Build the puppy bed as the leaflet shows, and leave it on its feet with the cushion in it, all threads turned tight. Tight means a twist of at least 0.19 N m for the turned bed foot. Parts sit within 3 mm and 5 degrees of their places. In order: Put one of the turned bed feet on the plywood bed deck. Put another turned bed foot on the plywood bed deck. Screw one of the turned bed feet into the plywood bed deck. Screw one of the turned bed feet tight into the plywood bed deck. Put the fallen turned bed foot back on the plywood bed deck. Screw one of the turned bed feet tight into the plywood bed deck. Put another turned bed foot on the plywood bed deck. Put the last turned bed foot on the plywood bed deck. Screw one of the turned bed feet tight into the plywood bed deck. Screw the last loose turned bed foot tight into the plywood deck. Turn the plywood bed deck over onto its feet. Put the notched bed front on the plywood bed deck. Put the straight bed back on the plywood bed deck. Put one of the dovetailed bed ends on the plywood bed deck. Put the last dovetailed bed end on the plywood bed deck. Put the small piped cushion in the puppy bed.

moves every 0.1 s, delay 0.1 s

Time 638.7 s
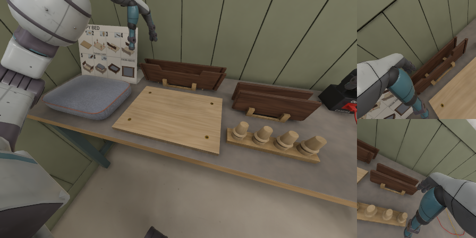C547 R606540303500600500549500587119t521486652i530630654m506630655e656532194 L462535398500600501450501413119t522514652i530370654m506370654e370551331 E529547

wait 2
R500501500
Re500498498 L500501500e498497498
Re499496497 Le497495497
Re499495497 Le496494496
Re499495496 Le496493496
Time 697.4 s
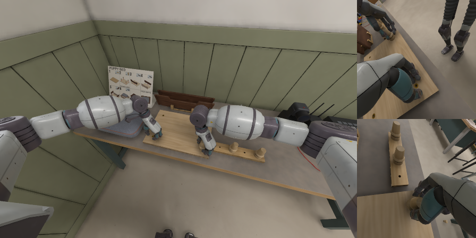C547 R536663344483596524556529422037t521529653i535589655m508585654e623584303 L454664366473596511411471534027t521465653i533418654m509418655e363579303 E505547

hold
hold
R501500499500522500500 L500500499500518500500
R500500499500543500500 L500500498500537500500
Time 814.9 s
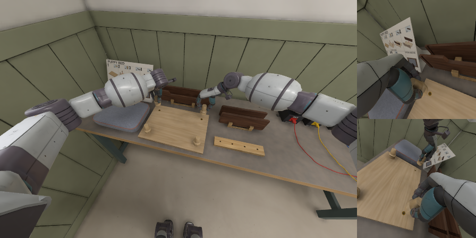C550 R542639394500600500409500541025t521534653i534580655m508580654e636567298 L461640417500600500558500419026t521467653i534421655m509420654e386582322 E505550

R500526499 L503525499504500501500e501509497
R501534499 L503533498505500502500e503514495
R502527501 L504528500505500501500e503513495
R501518501501500501500 L502518501
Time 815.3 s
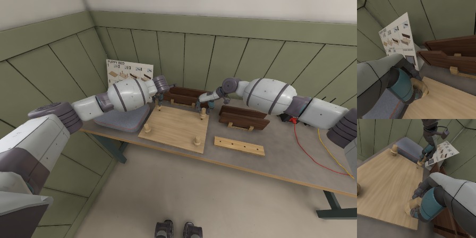C550 R542649393500600500409500541025t521534653i534580655m508580654e634572298 L462649417498600505558505419026t521467653i534421655m509420654e388586320 E505550

R500514499 L500515498501500500500
L499506499
R500500500
hold
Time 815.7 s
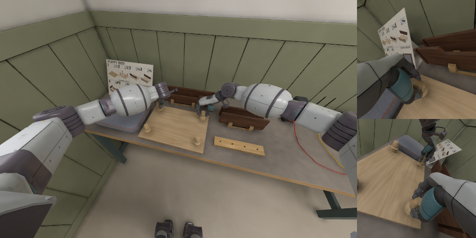C550 R542653394499600501409499541025t521534653i534580655m508580654e634574298 L462654417498600507558507419026t521467653i534421655m509420654e388588320 E505550

hold
hold
hold
R501500500 L501499500
hold
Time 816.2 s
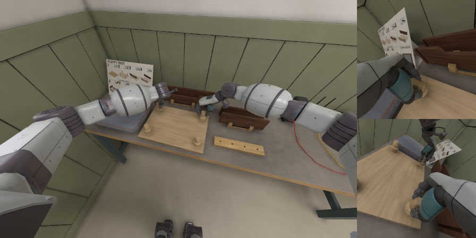C550 R542654394499600501409499541025t521534653i534580655m508580654e634574298 L462654417498600507558507419026t521467653i534421655m509420654e388588320 E505550

hold
hold
R500501501500500501500 L499502501501500501500
R500503502500500502500 L498504501501500502500
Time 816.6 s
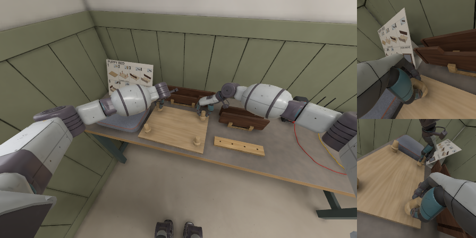C550 R543654394499600500409499541025t521534653i534580655m508580654e634575298 L462654418498600508558508419026t521467653i534421655m509420654e388589320 E505550

R500504502 L498505501
R499504502500500501500 L498504501
R499504501 L499504500
R500505500500502500500 L499506500500502500500
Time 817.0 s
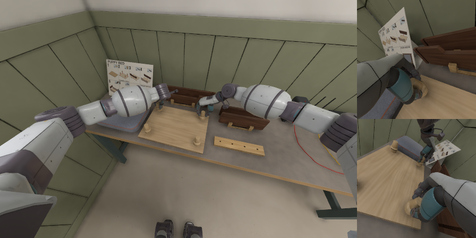C550 R542655395497600500409497541025t521534653i534580655m508579654e633576298 L461656418496600508558508419026t520467652i534422654m509420654e389589320 E505550

R500504500500512500500 L499505500500512500500
R500502500500523500500 L498503500500523500500
R500502499500529500500i497480493m500482492e511500489 L498503500500529500500e470487487
R499503499500530500500e507516485 L497503500500531499500
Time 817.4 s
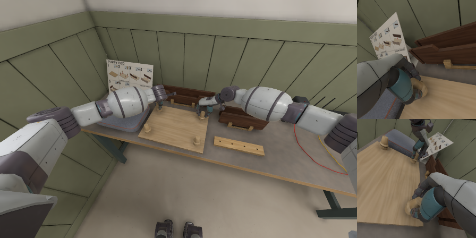C550 R542656395498600501423498563025t521534653i534580655m508580654e636575296 L462656418498600508535509407026t521467652i534422654m509420654e382587317 E505550

R499503499500531500500e502532482 L497503500500532499500
R498502499500532500500e496542481 L497503500500532499500
R498502499500533500500e490547482 L497504500500533499500
R498502499500535500500 L497504500500535499500
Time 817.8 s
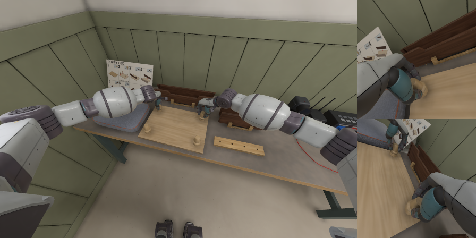C550 R542656394498600501457498590025t519534653i534579655m509580655e635590289 L461656418502600508491508401026t521467652i534422654m509420654e372580313 E505550

R498502499501536500500t507536487 L497504500499536499500
R498502500501532499500 L497504501499532499500e492472504
R498502500500527499500 L497504501499526499500e497473507
R498502500500523500500 L497504501499523499500e500480507
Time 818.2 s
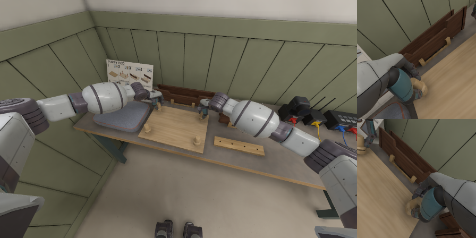C550 R542656394499600503501497600025t520534653i534580655m509581655e629599288 L461656418506600506449508414026t521467652i534421654m509420654e369570314 E505550

R498502500500522500500 L497504501499522499500e502489506
R497502500500522499500t508536487 L497504501500522499500e504496505
R497502500500523499500 L497504501500522500500e506509502
R497502500500523500500 L497504502499523500500e509522500
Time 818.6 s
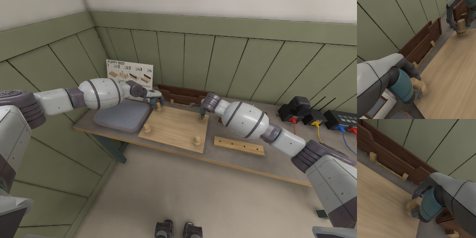C550 R542656394500600503532497595025t520534653i534580655m509581655e621604291 L461656418508600505426509434026t521467652i534421654m509420654e370568315 E505550

R497502500500523500500 L497504502499523500500e512530499
R497502500500521499500 L497504502499521499500e514529500
R496502500500513499500 L497504501499513499500e510518500
hold
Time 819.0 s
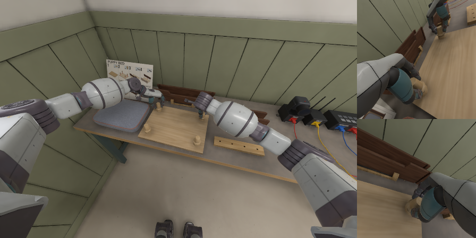C550 R542656394501600503556497583025t520534653i534580655m509581655e614608294 L461656418509600502411509456026t521467652i534421654m509419654e374578315 E505550

L498503501500501500500
Rt509536487m498480491
Lt504464488i497520493m500517494
Rt506526492i497486495m499486494 L498504501t503474493i497514496m500512496
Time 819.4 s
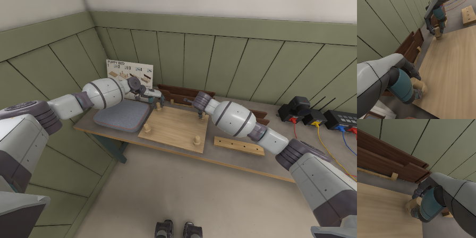C550 R542656394501600503556497583025t520534653i534580655m508580654e614608294 L461656418509600502410509457026t521467652i534421654m509419654e374578315 E505550

Rt502508499i499496499m501496499 Lt501492499i499504499m500504499
Rt500499500i501500500m501500500 Lt500501500i499500500m499500500
Rm501501500 Li500500499
R498502501499497500500t500499500i500500499 L499504501499498501500i500500499m500499500
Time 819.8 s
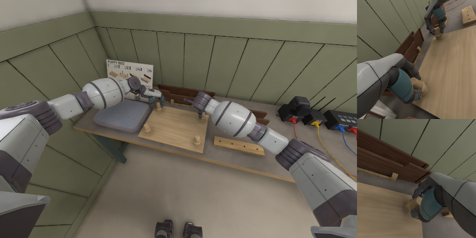C550 R541656394501600503556497583029t520533653i535582655m509583655e614608294 L461656418509600502410509457030t521469653i534419655m508418654e374578315 E505550

R499501502497485501500t500499500i499500500m501500500 L500503502497489505500t500501500i500499500m500499500e498483506
R501499502495473501500t500497500i499502500m500502500 L501502502496480509500t499503499i500497500m500497500
R502498502494466502500t500493500i500507500m500505499 L502501502496475510500t499506500i499492500m500492501
R502498502495463502500t501492500i500508500m500508499 L503500502496472508500t500506500i499490499m500488501e502488505
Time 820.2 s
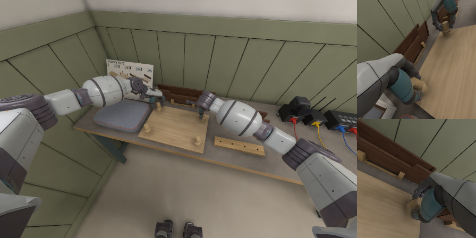C550 R541656394500600497528502596036t520529653i534585655m509586655e621604292 L461656418500600498422499437036t521472652i534415655m509417653e374570318 E505550

R502498502495461502500t501496500m500505500 L502500503497470505500t500503501i499494500m500487502e503506499
R501498502496459501500m500502500 L502499502497469504500m500496501e504514497
R501497501496459501500 L501498502497469503500m500502500
R500497500496459500500e511475508 L501497501497469502500i500501500m500504500
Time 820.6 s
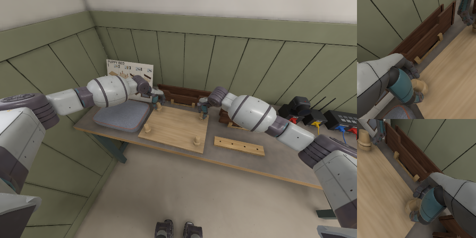C550 R542655395504600492472509596045t521525653i534590655m509591654e629595292 L462656419496600492455491411047t521475653i533409655m509407655e376573318 E505550

R500498501496459500500e506474513 L501497501497469502500
R500499501496459499500 L500499501497470502500
R500500501496459499500 L499500502497470501500
R499500500497458498500 L499501501496469501500
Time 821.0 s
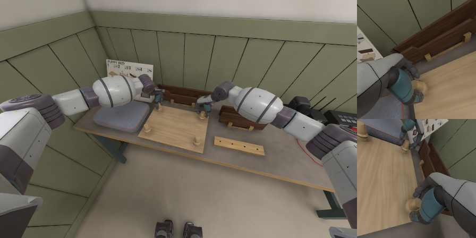C550 R542654395511599492424514564045t521525653i534591655m509591654e629586297 L461655418500599486497486401045t521475653i533409654m509409655e379575320 E505550

R499501499497456497500 L500500501496467501500e518504510
R498500499497454496500 L500501500496466500500
R499501499498451495500 L499501500496463499500
R498501498499448495500 L498502499495461499500e522507511
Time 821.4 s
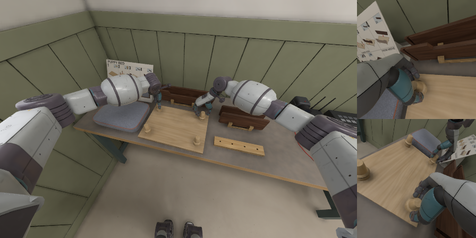C550 R542654395520598500402520505045t521525653i534591655m509591654e620584306 L461655419510598482543480412045t521475653i533409654m509409655e386578323 E505550

R499501497500445495500 L499501500495459498500
R499500497501443495500e472487525 L499499500496458498500
R501501497501442495500 L499501498497457497500
R501499498502442495500t501501500i500498500m500499500 L499500498498457498500t500499500m500501500e520509507
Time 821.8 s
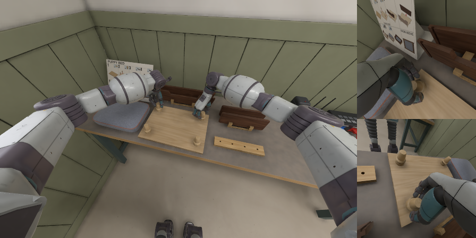C550 R542655394518596519429527435045t521525653i534591655m509591654e610580314 L461655419524596487583473452045t521475653i533409654m509409655e394581326 E505550

R502500498501442497500t501505500i500494500m500496500 L499501497498457499500t500495500i500504500m500505500
R502500498500442498500t500508500i500491500m500492500e487487512 L500501497499457500500t500492500i500507500m500508500
R503500499500442499500t500510500i500498500m500490500 L502501497499457500500t500490500i500510500m500499500
R503499501500444499500t500503499i499497499m500499499 L503500497500459500500t501499500i500499500m500502499e523508505
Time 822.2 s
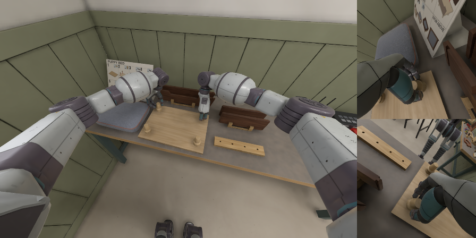C550 R542654394499595530499530404033t521533653i534586655m509586655e605576319 L461654419530595503595470508035t521468654i533416655m509411656e402585328 E505550

R504500501499461499500t501513496i498491497m499494496 L503501497499472501500t501497499i500498500m500504498
Rt503526491i498484495m499488494 L502501499499488501500t501494498i500502499m500509498
Rt503531489i498482495m499484494 Lt500495499
R501501500501503499500t503526491i499486496m500487495 L502502501500503499500t500495499
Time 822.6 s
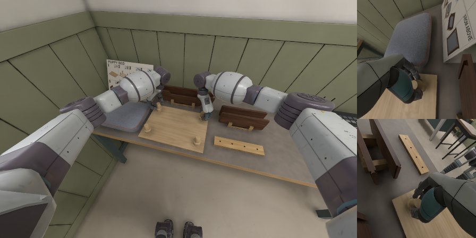C550 R542654395490596527532529410028t521535652i533583654m508585653e604574321 L461655419527596510590472532033t521467653i534417654m509411655e406587330 E505550

R500501500501521499500t504532488i498483495m500483494 L502501502500522499500t500494499
R498501500501544500500e503510497 L502501504500545499500t501493499m500509499
R497501501501559500500 L502502504500559499500t501492498i499503499m500509498e471486495
R497502502501564500500 L503502504500563499500t501491498e469485493
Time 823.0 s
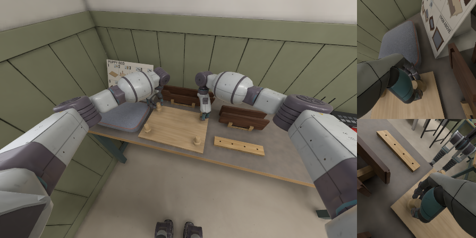C550 R542654394505596528484529406027t521535652i534582654m508585653e605576319 L461655419528596495595472484032t522467653i533418654m509412655e399583329 E505550

R498502502501563500500 L504502504500563498500e471486491
R498502503501562500500 L504502503499562498500t501489498i500503500m500510498e473489491
R499502503501559500500 L504502502499559498500t501488497m500510497e476487492
R500502503501556500500 L504502501500555498500t501486497i500504499e480486494
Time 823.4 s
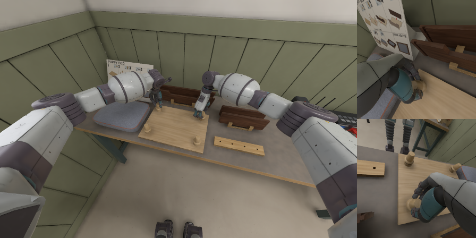C550 R542654394525596513417529451027t521535652i534581654m508585653e611581314 L461655419513596474548471417032t522468653i533418654m509413655e390577326 E505550

R500502504501552500500 L504502500500552497500e484489495
R501502503501550499500 L503502500499549497500t500484496i499504499m500511497e489494496
R501502503501548499500 L503502500499547498500
R501502503501547499500e515509484 L502502500499546499500t501482496i499505499
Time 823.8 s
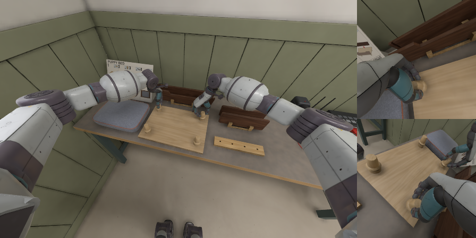C550 R542654395528596494406529517027t521535652i534581654m508585653e618583308 L462655419493596472482471406032t522468653i533419654m509413655e385574325 E505550

R502502503501546499500 L502502499498545499500
R502502503501545499500 L501502499498545499500t500480495i499506499m500512497
R502502503500545499500 L501502499498545499500
R502502502500545499500 L501502499498545499500t500478494i499507498m500513496e513502507
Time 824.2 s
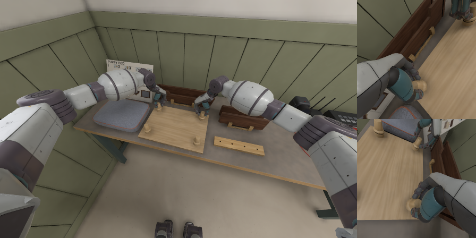C550 R542654395517596477441528575027t521535652i534581654m508585654e623586303 L462654419476596484424471441032t524468653i534419654m509413655e387574326 E505550

R503502502500546498500 L500502499498545499500
R503502502499547498500 L500502499498546500500t499476493i499508498m500513495
R503502502499548499500e495507500 L500502499498547501500
R503502501499550499500 L499502499498549501500t498475493m500514495
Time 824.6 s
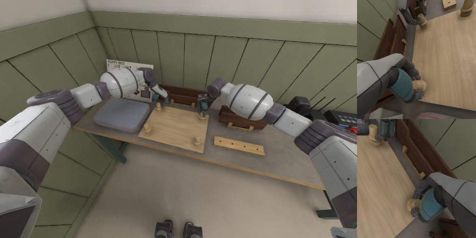C550 R542654395502596471492529595027t521535652i534581654m508585654e623589301 L462655418471596499404472492032t525468653i534419654m509414655e393576329 E505550

R503502501499552499500 L499502499498552501500t498474492i498509497m500515495e529497515
R503502500499555499500t504529490i498486497m500485495 L498502499498555501500
R503502500499557499500t504531489i498485496m500484495e478515508 L498502500499557502500t497473491i498511497m499516494
R502502499499559499500t505533488m500483494 L498502500499559502500
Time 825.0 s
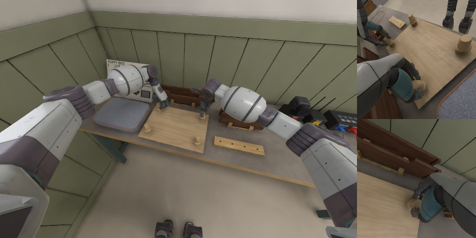C550 R543654395481596479560529574027t521535652i534581654m509585654e617595302 L462655418479596519426472561031t525467653i534418654m509413655e403575333 E505550

R502502499498561500500e468518510 L498502501499561502500t497472491m500517494e526490512
R501502498498562500500t503525492i497488497m500487496 L497502501500561502500t498478494i499509498m500513496
R500502498499558500500t501509498i499496499m500496499 L498502502500557502500t499493498i500503499m500505498
R499502498499552500500t501500500i500501500m500501500e471514508 L498502501500552502500t501500500i500499500m499500500e507490505
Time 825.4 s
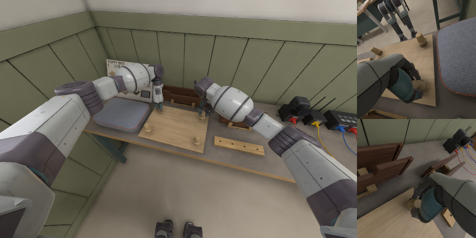C550 R543654395471596500596529504028t520534652i534581654m509585654e604604305 L461655418501596529496471596032t524467653i534418654m508413655e410572337 E505550

R499502498499540501500t501500500e484498510 L499502501501541502500t500501500m500499500
R500502499499522500500t501500500i500501500m500501500 L499501501501522502500t500501500i500499500
Rt500499500m500501500 L500501501t500501500i500499500m500498500
Rt500498500i500503500m500503500 Lt500503500i500498500m500497500
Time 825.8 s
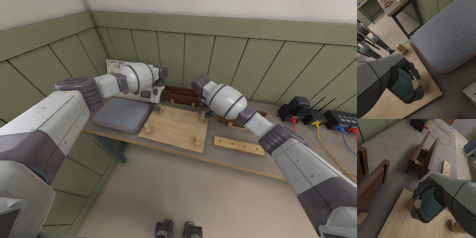C550 R543655395473596510590529468033t521532653i535583654m509586654e600603308 L462655418510596527532471590036t525469653i534415654m508411655e411569338 E505550

Rt500493500i500508500m500507500 Lt499506500i500495500m500495500
Rt501492500i499508500m500505500 L500500500500500500500t498505500i500493500m501498499
Rt501495500i499504500m500502500 Lt498503500m501500499
R499500501t500499500m500499500 Lt498501500i500499500m501502499
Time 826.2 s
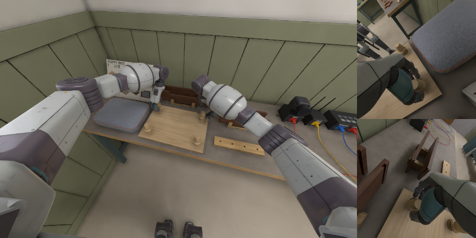C550 R543655395473596510590529469046t521525653i534591654m509592654e600603307 L462655418510596527532471590045t523474653i534409654m509408655e411569338 E505550

Lm500501500
R499501500
hold
Lt499500500
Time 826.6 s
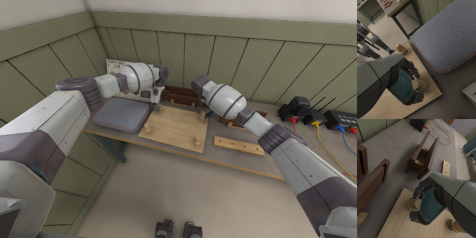C550 R542655395473596510590529469045t521525653i534591654m509591654e599603308 L462655418510596527532471590045t522474653i534409654m509409654e411569338 E505550

R500500500500498501500 L500501500500497500500
R500500501500479501500 L501501500500479500500
R501500502500457500500e526482499 L502501500500457500500
R501500503500445500500 L503500499500444500500
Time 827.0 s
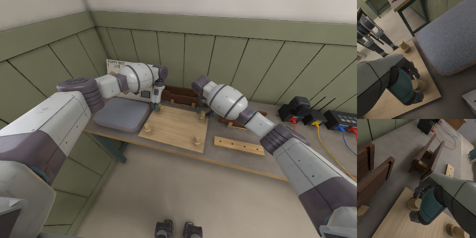C550 R542655395471596501596529496045t521525653i534591654m509591654e604600307 L462655418501596529504471596045t521474653i534409654m509409654e411571337 E505550

R500500503500442500500e533477494 L503500500500442500500e490508495
R499500502500441501500 L503500501501442500500
R499499502500441501500 L502500502501441500500
R498501501500442501500e525482491 L502501501500442500500e476506489
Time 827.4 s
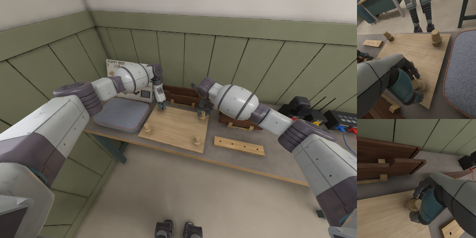C550 R542655395480596479568529567045t521525653i534591654m509591654e616592305 L462655418478595521432470567045t521474653i534409654m509409654e406574334 E505550

R498500501500443501500 L501500503501443500500
R498499501500445501500 L502499504501446499500
R498501500500447502500e515481498 L501502502501448499500e473502487
R498501500500450502500 L500501502501450499500
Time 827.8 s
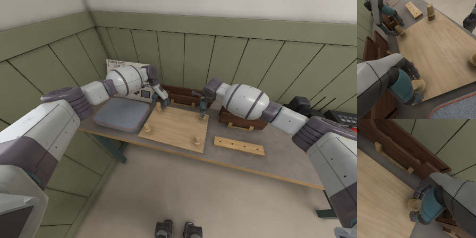C550 R542655395504595470492530595045t521525653i534591654m509591654e623585303 L462655418470595496405470492045t521474653i534409654m509409654e396575330 E505550

R498498500500452502500 L499499503502451500500
R498501498500453501500e502492502 L499500503502453500500e479496490
R499500499500454501500 L499501502502454500500e483504489
R499499500500454501500 L499499502501455500500e487514487
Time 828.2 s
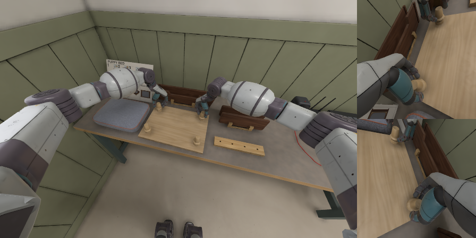C550 R542655395521595479435530570045t521525653i534591654m509591654e624580305 L462655419478595479431470434045t521474653i534409654m509409655e388575326 E505550

R499501499499454501500 L498501501501454500500
R499501498499454501500 L497501501501454500500
R498498498499453501500 L497499501501454501500
R499499497499452501500 L498499501501452501500
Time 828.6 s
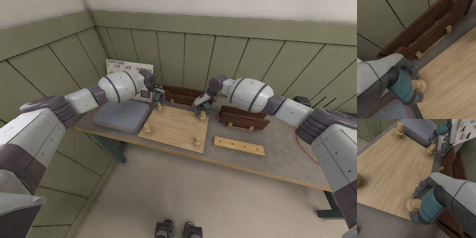C550 R542654394529596494407529523045t521525653i534591654m509591654e620580308 L462655418494595471478470407045t521474653i534409654m509409655e385579322 E505550

R500501497499450500500e481497514 L498501500501450501500
R500501498499448500500 L497501499501448501500
R500500498499446500500 L498500499501446502500e514506505
R501500497499444499500 L499501498500444502500
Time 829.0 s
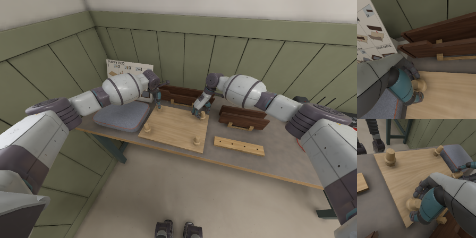C550 R542655395525596514416529455045t521525653i534591654m509591654e612579314 L461655419515595474546470416045t521474653i534409654m509409655e389582323 E505550

R502500498499442499500e480490516 L499501498500443502500
R503500499499442499500t500503500i500497500m500497500 L499500497500442502500t500497500i500503500m500504500e527512509
R503500499499442499500t500506500i500494500m500494500 L499500497500442502500t500493500i500506500m500507500
R503499499499441499500t500509500i500491500m500491500 L500500496499442501500t500490500i500509500m500510500e532512508
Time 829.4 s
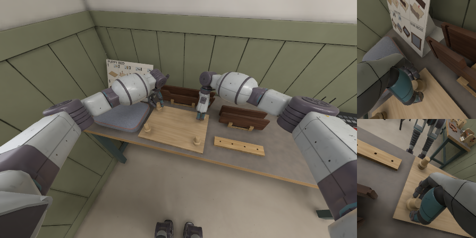C550 R542655394507596529475530408040t521528653i534588654m509589654e606575319 L461655419529595494593470477039t521471653i534412654m509412655e398587326 E505550

R503500500500441499500t500499500i500501500m501500500 L502501495499442501500t500501500i500499500m500501499e533513507
R504499501500454499500t501501500i499500500m500499499 L503501496499454501500t501496499i499499500m500502498e527510506
R502501500499477499500t501501499i499500499 L503503498499477501500t501495498m500503498e516507504
R501500501t501507499i500495499m500496499 Lt501497499m500503499
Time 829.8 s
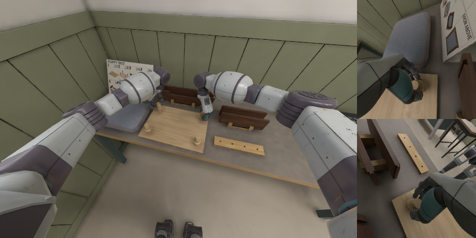C550 R542655394489596527534529411035t522531653i533586654m509587654e604571321 L461655418527596511589471535035t521468653i533414654m509412654e407591328 E505550

R499500501500501499500t500506499 L501500501t500497499
R499501500500515500500t500506500i500496500m500496500 L501500502500515500500t501496499i500501499m500504499
R498501500501538500500t500506499m500496499e501508497 L501500503500538500500t501495499
R497501500501556500500t500507499i499495500m499494499 L501501504500556499500t501495499i500502500m500505499
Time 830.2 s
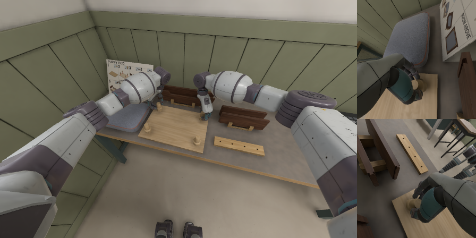C550 R542655394496596529513529405030t522533653i534584654m509585654e604573321 L461655418528596504595471514034t522467652i533415654m509412654e405590328 E505550

R496501501500563500500t501510498i499495499m499493498e508512492 L501501505499563499500t500494499i500502500e467484493
R496502502500563500500i499494499e512511490 L502501504499563499500t500493499e468484493
R497501503500562500500t501513497m500492498e517510487 L503501503500562498500t501491498i500504499m500508498e470485492
R498501503501560501500i499494498 L503501502500560498500t501490498
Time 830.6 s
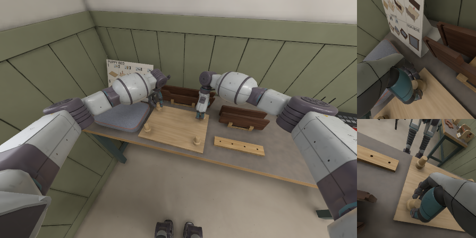C550 R542654394521596521435530430029t522533653i534583655m508584654e608577317 L461655419520596480571471436033t521467652i533415654m509412654e393583325 E505550

R499501503501557501500t501515496i499493498e522507483 L504501502500557498500t501489498i500505499m500509498e478486493
R500501504501555501500 L504501501500554498500t501488497e483485496
R500501504501552500500t502517496m500492498 L504501500499552498500t501487497i499506499m500509498e487489497
R501502503501549500500 L504501499499550498500t501485496i499506499m500510497e492495498
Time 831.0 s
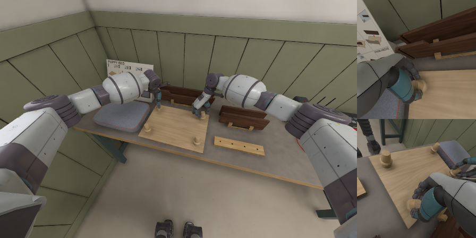C550 R542655395530596497405530505029t521533653i534582654m509584654e616579311 L462655419497596471496471404032t522467653i533416654m508412655e386578324 E505550

R501502503501547500500t503519495i499493498m500490497 L503501499499548498500i499507499m500511497e497497499
R502501502501546500500e515508485 L503501498498546499500t502484496
R502501502501546499500t503521494i498492498 L503501498498545499500t502483496m500512497
R502502501501545499500 L502502497498544499500t502482495i499508498
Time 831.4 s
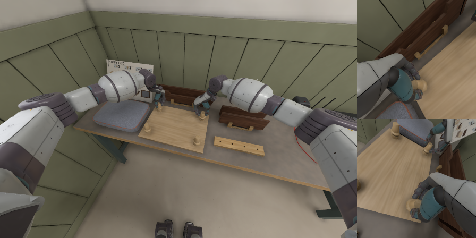C550 R542655395523596482423529556029t521533653i534581654m509584654e622581306 L462655419482596477445471422032t521467653i533417654m508413655e386577324 E505550

R502501501501545499500t503523494i498491498m499489496 L502501497498545499500t502480495
R502501501500545499500 L501501496498545500500t502479494i499508498m501512496
R503501500500546499500t504524493m500488496e501505497 L501502496498546501500i499509498m501513496e519500511
R503502500500547499500t505525492i499490497 L500502496498547501500t502478494e522498513
